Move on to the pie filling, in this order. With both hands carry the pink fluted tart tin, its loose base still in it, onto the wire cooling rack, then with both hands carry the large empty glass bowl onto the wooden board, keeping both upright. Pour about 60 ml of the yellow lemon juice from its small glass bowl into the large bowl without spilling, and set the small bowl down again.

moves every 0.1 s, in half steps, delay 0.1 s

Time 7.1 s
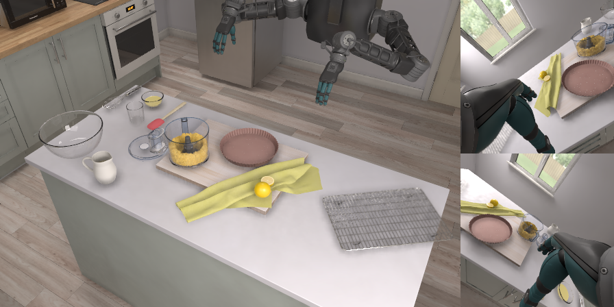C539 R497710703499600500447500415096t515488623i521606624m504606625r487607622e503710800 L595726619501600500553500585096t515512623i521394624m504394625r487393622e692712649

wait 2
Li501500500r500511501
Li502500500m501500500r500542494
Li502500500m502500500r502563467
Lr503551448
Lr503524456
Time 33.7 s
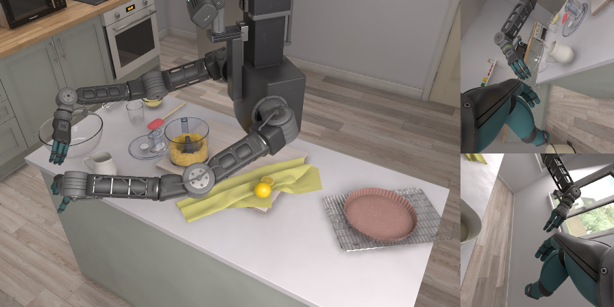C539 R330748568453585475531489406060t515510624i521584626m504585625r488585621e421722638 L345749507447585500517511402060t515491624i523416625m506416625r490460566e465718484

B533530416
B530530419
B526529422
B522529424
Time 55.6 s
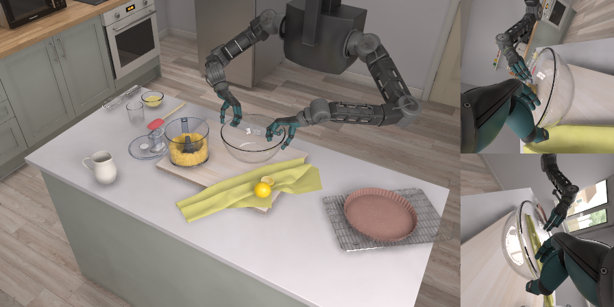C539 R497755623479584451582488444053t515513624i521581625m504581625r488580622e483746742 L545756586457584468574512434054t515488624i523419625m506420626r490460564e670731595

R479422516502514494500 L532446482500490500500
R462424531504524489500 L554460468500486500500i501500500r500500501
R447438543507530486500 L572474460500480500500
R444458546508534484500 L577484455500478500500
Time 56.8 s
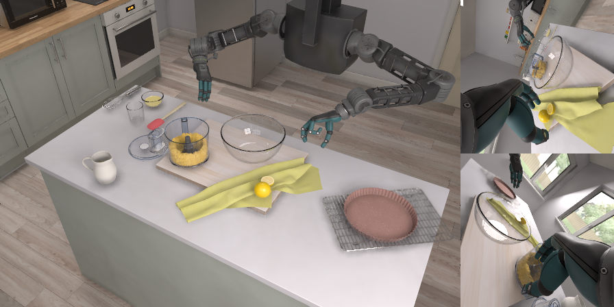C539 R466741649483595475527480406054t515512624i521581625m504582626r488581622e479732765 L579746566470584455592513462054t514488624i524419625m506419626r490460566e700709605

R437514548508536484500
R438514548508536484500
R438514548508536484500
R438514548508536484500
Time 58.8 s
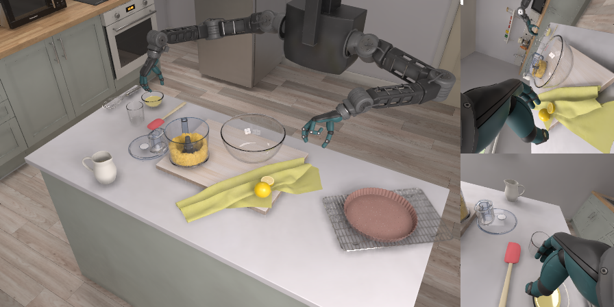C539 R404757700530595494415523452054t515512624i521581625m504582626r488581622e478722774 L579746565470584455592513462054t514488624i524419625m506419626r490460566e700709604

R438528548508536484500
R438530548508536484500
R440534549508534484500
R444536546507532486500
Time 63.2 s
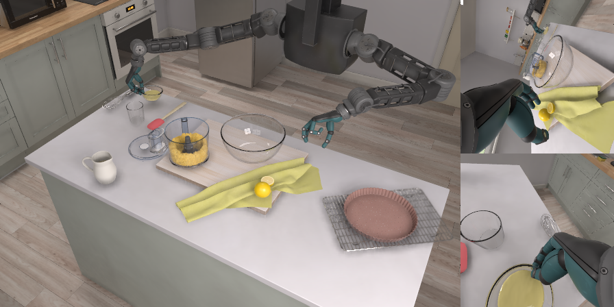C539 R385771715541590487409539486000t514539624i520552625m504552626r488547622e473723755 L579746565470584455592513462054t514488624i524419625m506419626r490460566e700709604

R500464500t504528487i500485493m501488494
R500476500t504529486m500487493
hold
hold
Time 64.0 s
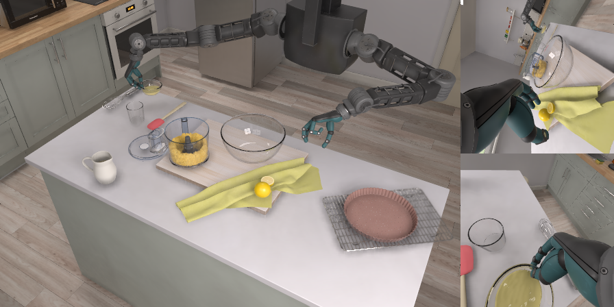C539 R385767715541590487409539486000t515539624i525550624m503551625r488547622e472721755 L579746565470584455592513462054t514488624i524419625m506419626r490460566e700709604

hold
hold
hold
Ri500486494m499486492
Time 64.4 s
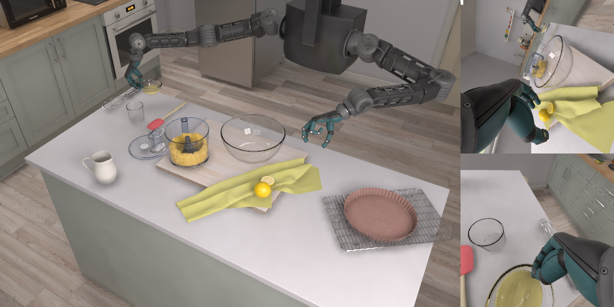C539 R385767715541590487409539486000t514539624i519551624m506552626r488547622e472721755 L579746565470584455592513462054t514488624i524419625m506419626r490460566e700709604

hold
hold
Ri503483492m503490494
hold
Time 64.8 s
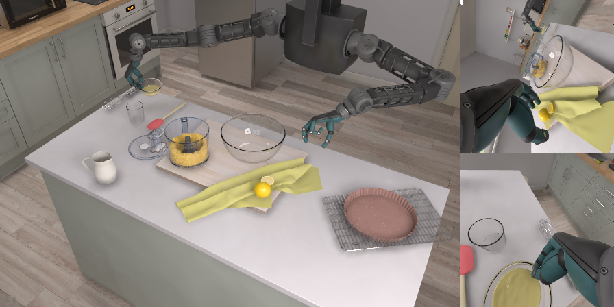C539 R385767715541590487409539486000t514539624i517553625m502550625r488547622e472721755 L579746565470584455592513462054t514488624i524419625m506419626r490460566e700709604

hold
R504496495500498500500
R513492488500496500500
R526488475500492500500
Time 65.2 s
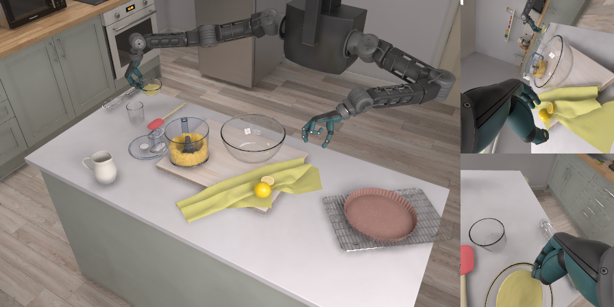C539 R386766714541590488409539485000t514539624i518552625m502550625r488547622e473722756 L579746565470584455592513462054t514488624i524419625m506419626r490460566e700709604

R536482464500488500500
R550476450500484500500e507504528
R562470439500482500500
R571470432500480500500
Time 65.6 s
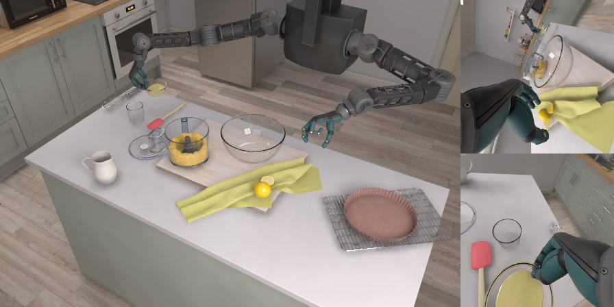C539 R396762705541591492411538476000t514539624i518552625m502551625r488547622e474723761 L579746565470584455592513462054t514488624i524419625m506419626r490460566e700709604

R575466427500478500500 L500500500
R575466425500478500500
R575466425500478500500
R577468425500476500500t503528486
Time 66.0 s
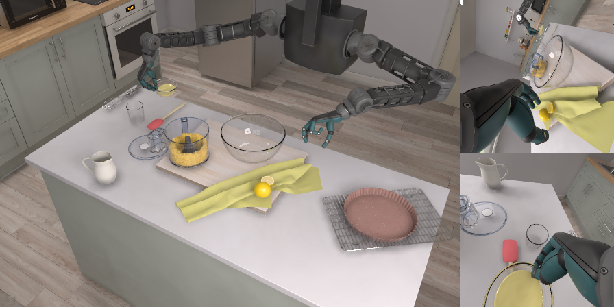C539 R411756691541591499415537463000t514539624i518552625m502550625r488547622e475725762 L579746565470584455592513462054t514488624i524419625m506419626r490460566e700709604

R577466425500476500500
R575466425500478500500
R575466425502478501500
R575466425502478501500
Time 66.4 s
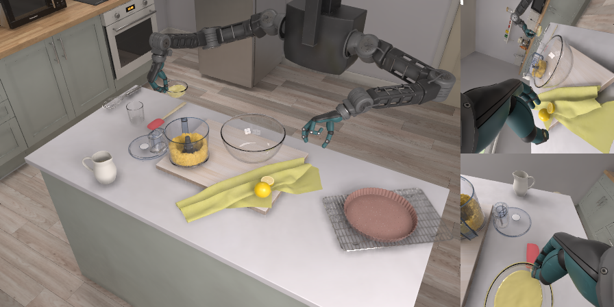C539 R426750676539592506421537450000t514539624i518552625m502551625r488547622e474726757 L579746565470584455592512462054t514488624i524419625m506419626r490460566e700709604

R575466425499478502500
R575468425500478500500
R575468425500476500500
R575466425502476501500
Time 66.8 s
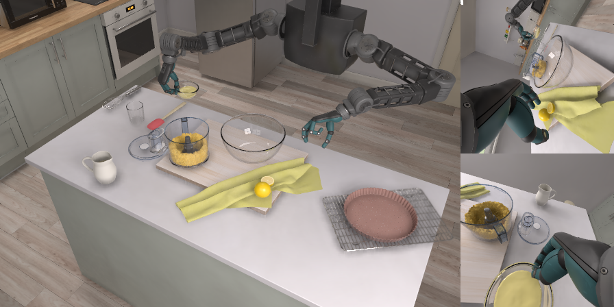C539 R441744661537592512430536438000t514539624i518552625m502551625r488547622e474728746 L579746565470584455592512462054t514488624i524419625m506419626r490460566e700709604

R575468425501478503500
R577472425499478502500
R580474424500476500500e506494436
R580478424500476500500
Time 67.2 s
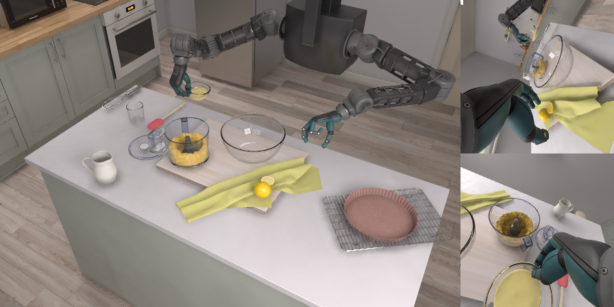C539 R459738644532593518441535427000t514539624i518552625m502551625r488547622e474728733 L579746565470584455592512462054t514488624i524419625m506419626r490460566e700709604

R578480424502478501500
R578486424502478501500
R580490422502476501500
R580494422499476502500
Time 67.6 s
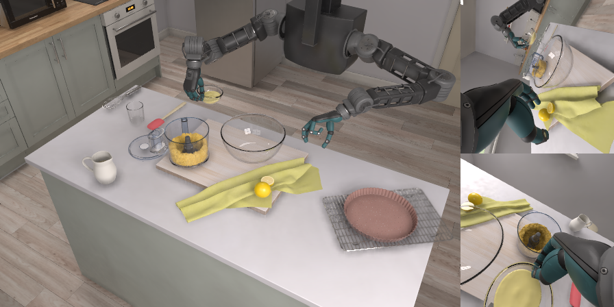C539 R472735631528593523452535420000t514539624i518552625m502551625r488547622e477726718 L579746565470584455592512462054t514488624i524419625m506419626r490460566e700709604

R580496422499476502500t502528487m503489494
R580500424499476502500
R580504424501478503500
R580508424501478503500i501485493m499486491
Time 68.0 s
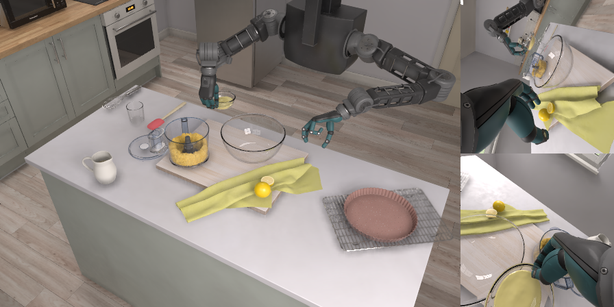C539 R488736616522593528465534413000t513539624i518551624m506552626r488547622e483725703 L579746565470584455592512462054t514488624i524419625m506419626r490460566e700709604

R582508423500478500500t502529486m499485491r501495497
R580512422500476500500
R580514424499476502500t503529486i501487494e541470438
R577516427501478503500m502488493r500499500e534452446
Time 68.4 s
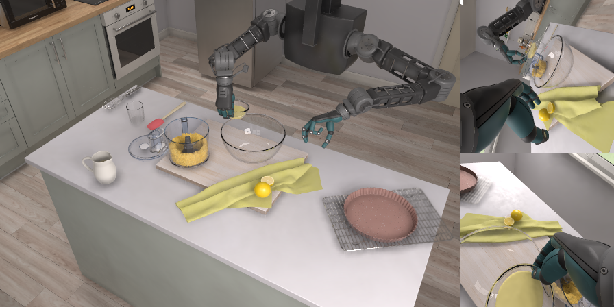C539 R504738600517593531479534408000t513539624i519551624m503551625r488544620e492721690 L579746565470584455592512462054t514488624i524419625m506419626r490460566e700709604

R571516432501480503500e534448451
R560516443499484502500t503529486i498488495m503489494
R550514454500486500500
R532510469500490500500
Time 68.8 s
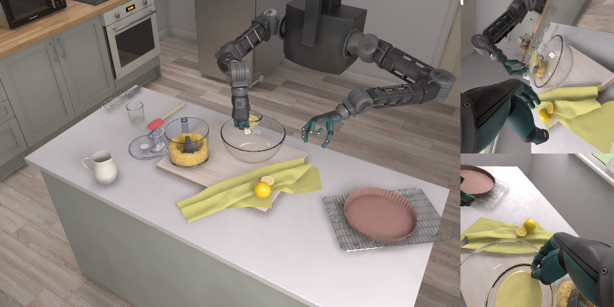C539 R516742589511594533490535407000t515539624i520551625m508552626r488545621e500714681 L579746565470584455592512462054t514488624i524419625m506419626r490460566e700709604

R520504479500494500500i500487494m498484490
hold
hold
Ri498489495m501487493
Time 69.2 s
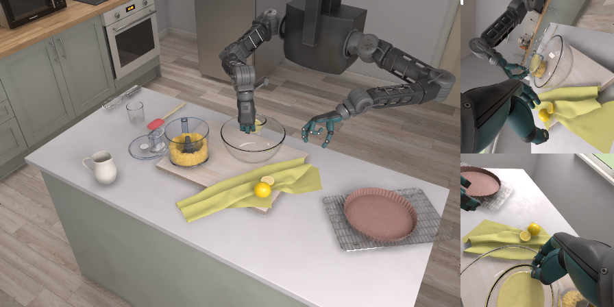C539 R519742586510594534493534406000t515539624i523551625m503551625r488545621e503713678 L579746565470584455592513462054t514488624i524419625m506419626r490460566e700709604

hold
hold
Rm497483489
R500498500502500501500
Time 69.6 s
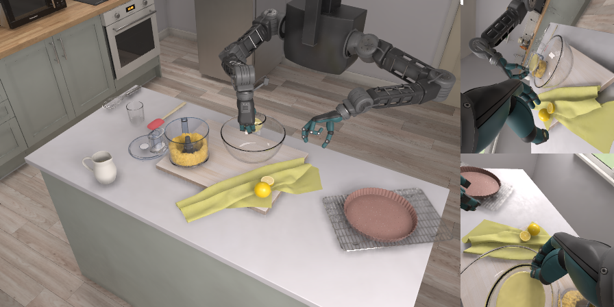C539 R519742586510594533493534406000t515539624i522551625m506552626r488545621e502714678 L579746565470584455592513462054t514488624i524419625m506419626r490460566e700709604

hold
Rt503529486m500486491
hold
hold
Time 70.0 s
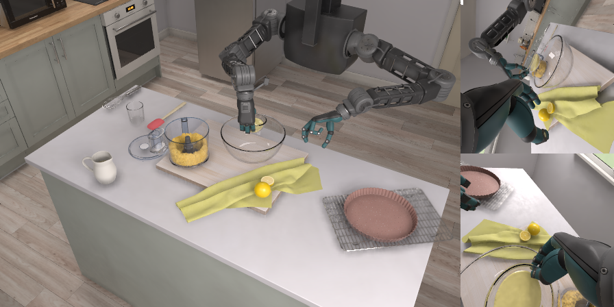C539 R519742586510594534493535406000t515539624i522551625m504551625r488544621e503713678 L579746565470584455592513462054t514488624i524419625m506419626r490460566e700709604

hold
hold
hold
hold
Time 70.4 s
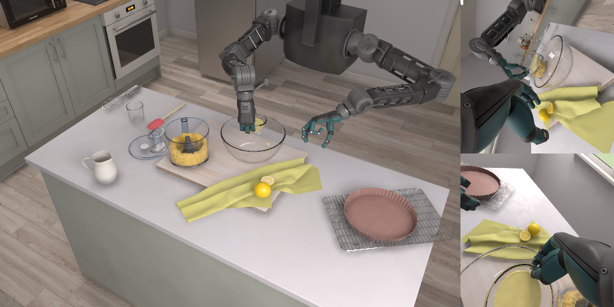C539 R519742586510594534493535406000t515539624i522551625m504551625r488544621e503713678 L579746565470584455592513462054t514488624i524419625m506419626r490460566e700709604

hold
hold
hold
hold
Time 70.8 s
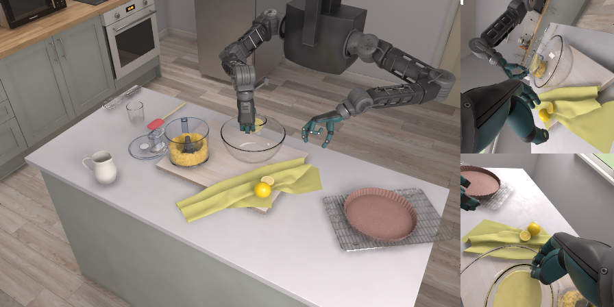C539 R519742586510594534493535406000t515539624i522551625m504551625r488544621e503713678 L579746565470584455592513462054t514488624i524419625m506419626r490460566e700709604

hold
hold
hold
hold
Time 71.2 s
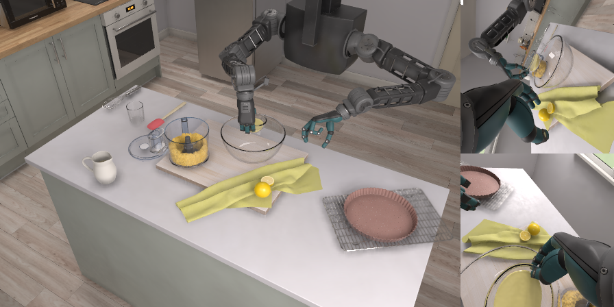C539 R519742586510594534493535406000t515539624i522551625m504551625r488544621e503713678 L579746565470584455592513462054t514488624i524419625m506419626r490460566e700709604

hold
hold
hold
R498496499493498495500
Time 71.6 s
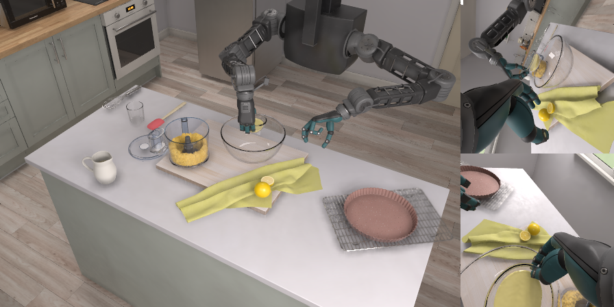C539 R519742586510594534493534406000t515539624i522551625m504551625r488544621e503713678 L579746565470584455592513462054t514488624i524419625m506419626r490460566e700709604

R497494501484498490500t504529486i498488494
R496496505477500492500
R500500506476500496500
R502506507477500500500
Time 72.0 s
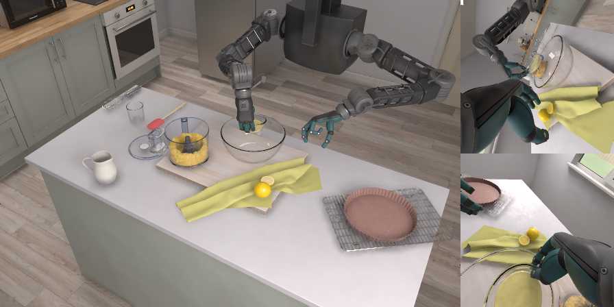C539 R519742586514597519495520402000t515539624i523551624m504551625r488544621e497719684 L579746565470584455592513462054t514488624i524419625m506419626r490460566e700709604

R501510509476500502500
R500510511478500503500
R500510511478500503500
R501510509480500502500
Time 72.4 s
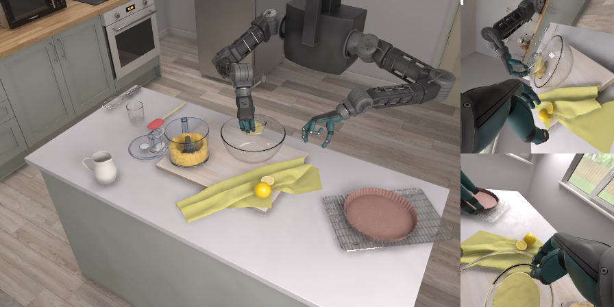C539 R519744588512599503495503400000t515539624i523551624m504551625r488544621e493726692 L579746565470584455592513462054t514488624i524419625m506419626r490460566e700709604

R499510508483500500500
R500506506485500501500
R500502506485500501500
R501500509485500501500
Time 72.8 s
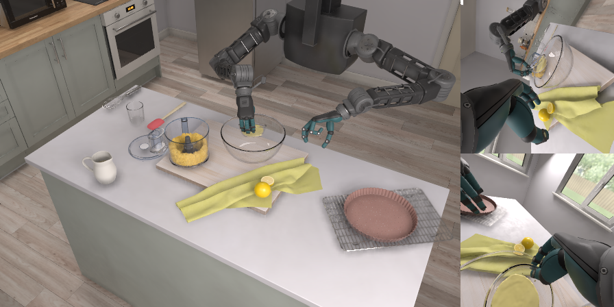C539 R519745589511599491495492400000t515539624i523551624m504551625r488544621e490731698 L579746565470584455592513462054t514488624i524419625m506419626r490460566e700709604

R500500511485500501500
R499498508487500502500e486510529
R499498508487500502500
R499498508487500502500
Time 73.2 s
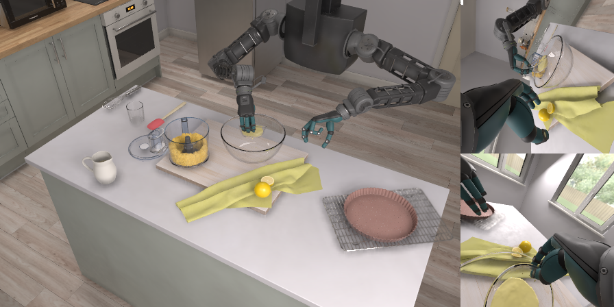C539 R519745590510598481495481402000t515539624i523551624m504551625r488544621e488734703 L579746565470584455592513462054t514488624i524419625m506419626r490460566e700709604

R500500511485500501500
R500500511485500501500
R500500511487500502500
R500498511487500502500
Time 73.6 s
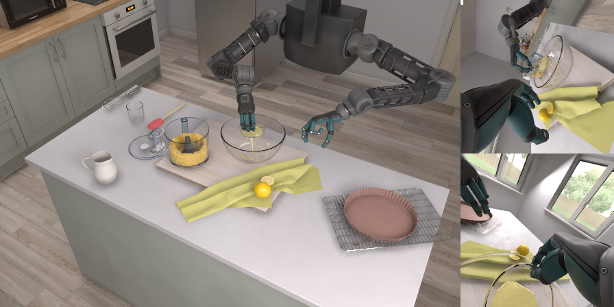C539 R519746592509595471495472404000t516539624i523551624m504551625r488544621e487737709 L579746565470584455592513462054t514488624i524419625m506419626r490460566e700709604

R502496511485500501500
R502494511485500501500
R500490511487500502500
R500490511487500502500i497487494r500499499
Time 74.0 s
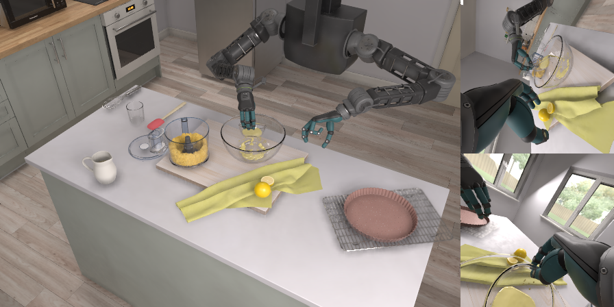C539 R520744594508592463496463407000t516539624i523551624m504551625r488544621e486740714 L579746565470584455592513462054t514488624i524419625m506419626r490460566e700709604

R500490511487500502500
hold
R501496503
R498498499500500500500
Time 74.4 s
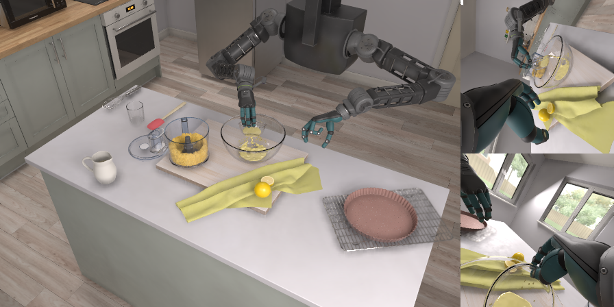C539 R520743595507590457496457410000t516539624i524551624m504551625r488544620e486742717 L579746565470584455592513462054t514488624i524419625m506419626r490460566e700709604

hold
hold
hold
hold
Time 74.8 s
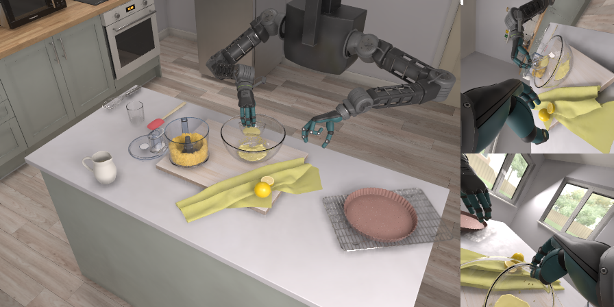C539 R520743595507590457496457410000t516539624i524551624m504551625r488544620e486742717 L579746565470584455592513462054t514488624i524419625m506419626r490460566e700709604

Rt504530485i496486493
hold
R501500498
R500504494507500498500
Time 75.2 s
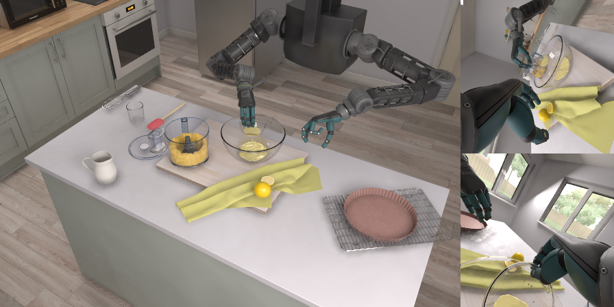C539 R519743595507590457496457410000t516539624i521552625m504550625r488544620e486742717 L579746565470584455592513462054t514488624i524419625m506419626r490460566e700709604

R498508487516500497500
R498508480526500499500
R498506476532500499500
R499502474535500497500
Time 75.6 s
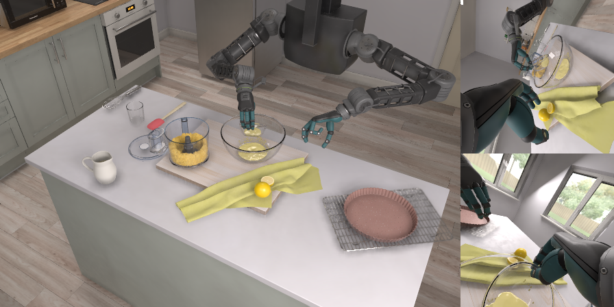C539 R519745592508595471495471404000t516539624i521552625m504550625r488544620e487738709 L579746565470584455592513462054t514488624i524419625m506419626r490460566e700709604

R498500476536500496500
R497496478536500496500
R498492480536500496500
R498486480535500497500
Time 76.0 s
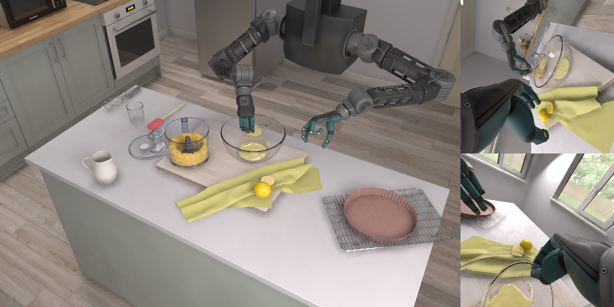C539 R519745588512599498495499400000t516539624i521552625m504550625r488544620e490730697 L579746565470584455592512462054t514488624i524419625m506419626r490460566e700709604

R500484483537500498500
R499482485537500498500t503528486i499486494
R500482487535500497500
R499488491527500497500
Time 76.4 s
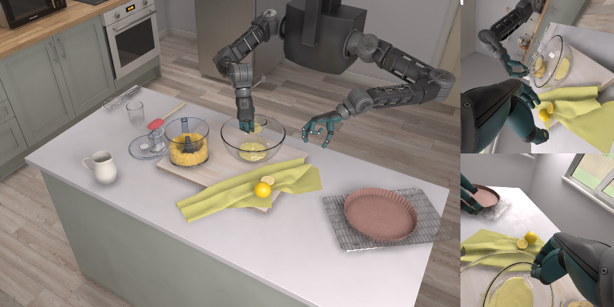C539 R519742586514597522495523403000t515540624i520553625m504551625r488544620e497719685 L579746565470584455592512462054t514488624i524419625m506419626r490460566e700709604

R499498496520500498500
hold
hold
hold
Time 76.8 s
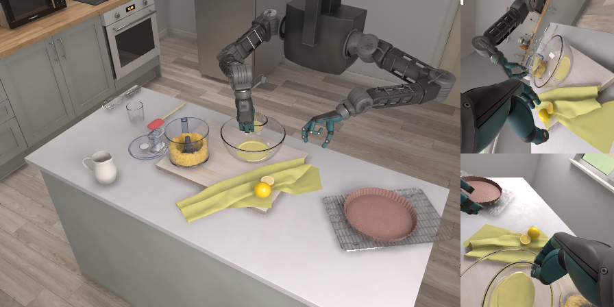C539 R519742586514595528495529404000t515540623i520553625m504551625r488544620e500716681 L579746565470584455592513462054t514488624i524419625m506419626r490460566e700709604

hold
hold
R501498498501500498500
hold
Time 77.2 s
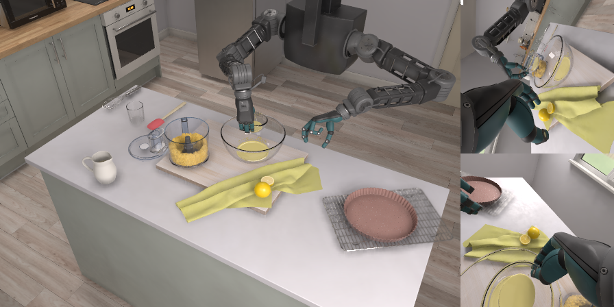C539 R519742586515595528495529404000t515540623i520553625m504551625r488544620e500716681 L579746565470584455592513462054t514488624i524419625m506419626r490460566e700709604

hold
hold
hold
R491496507502502501500
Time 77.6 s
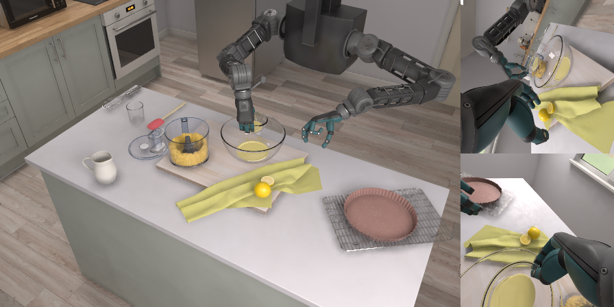C539 R519742586515595528495529404000t515540623i520553625m504551625r488544620e500716681 L579746565470584455592513462054t514488624i524419625m506419626r490460566e700709604

R481494517502506501500
R463490534500510500500t502527487i500484493
R449486550500514500500e452506547
R431482565501520498500
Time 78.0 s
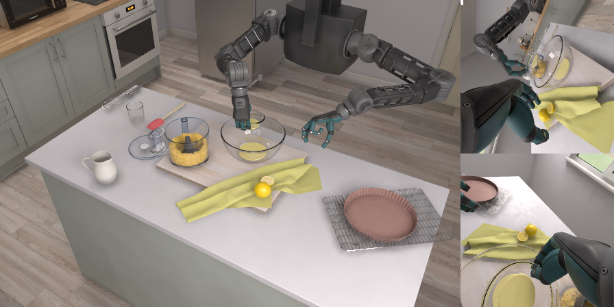C539 R513740592516595526489528405000t515539624i522552625m504551625r488544620e494717686 L579746565470584455592513462054t514488624i524419625m506419626r490460566e700709604

R420480576501524498500
R414480582501526498500
R415482585503524499500
R414486582503524499500r501498499
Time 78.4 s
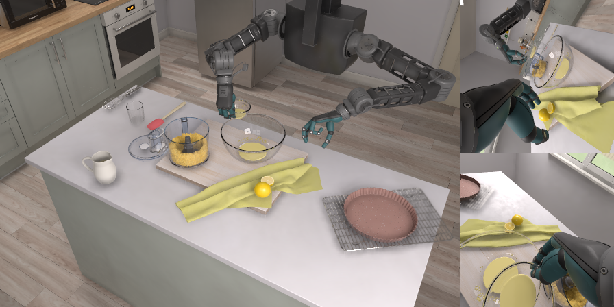C539 R497736608522595523473528408000t515539624i522552625m504551625r488544620e483720701 L579746565470584455592513462054t514488624i524419625m506419626r490460566e700709604

R414490582503526499500
R413494584501526498500
R412498586501526498500e466502590
R413504584503524499500e471498587
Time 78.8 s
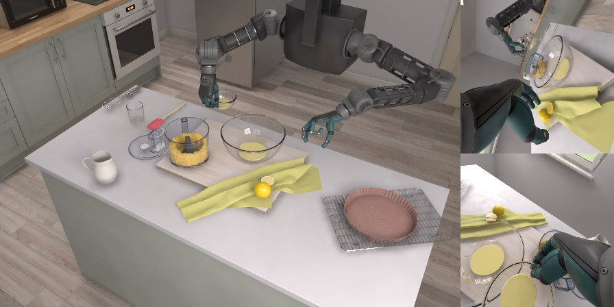C539 R477735627527595518456529415000t515539624i522552625m504550625r489543620e475721718 L579746565470584455592513462054t514488624i524419625m506419626r490460566e700709604

R413506584503526499500
R416514583503526499500
R416518583501526498500
R416524583501524498500
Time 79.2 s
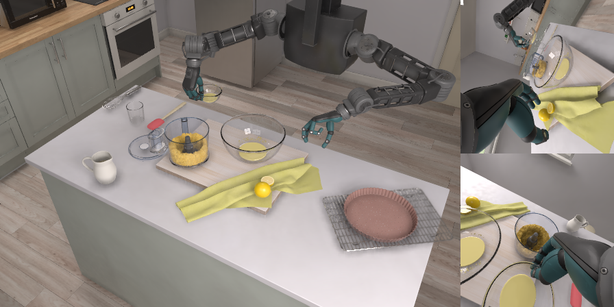C539 R461738643531594514442530424000t515539624i522552625m504550625r489543620e472721736 L579746565470584455592513462054t514488624i524419625m506419626r490460566e700709604

R416526583501524498500
R416530583502524501500
R416534581502524501500
R416536581501524498500
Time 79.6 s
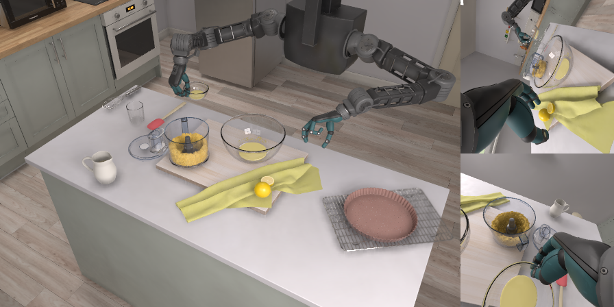C539 R444745659533594509430530435000t515539624i522552625m504550625r489543620e472721751 L579746565470584455592513462054t514488624i524419625m506419626r490460566e700709604

R418536581501526498500e506482568
R418536581500526500500
R418536581500524500500
R419536580501524498500
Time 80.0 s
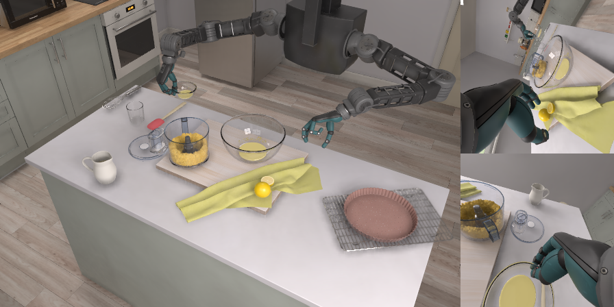C539 R428752675534594503420531448000t515539624i522552625m504550625r489543620e473718764 L579746565470584455592513462054t514488624i524419625m506419626r490460566e700709604

R419534580501524498500
R418534581501526498500
R418536581502526501500
R418536581502524501500
